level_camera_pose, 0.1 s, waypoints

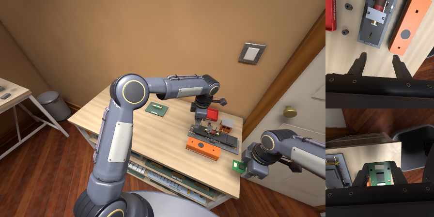R 338 567 198, 0 100 0, -42 0 -91, 45. L 174 537 426, -1 100 0, -19 -1 -98, 57. Base. Camera 684, 0 72 69, 100 0 0
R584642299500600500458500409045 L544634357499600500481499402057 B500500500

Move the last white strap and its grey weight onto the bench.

R585642300500600500458500409037 L560640356500600500462500408057
